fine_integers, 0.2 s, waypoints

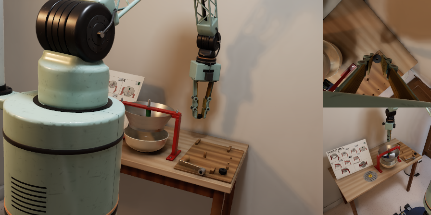R 865 -141 143, 3 -1 -100, 61 -80 2, 30. Camera -732 -500 623, 91 31 -28, 35 -93 11
86494,-14086,14295,29605,9984,366,2959

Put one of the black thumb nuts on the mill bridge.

83660,-9991,17714,27553,15045,30,3
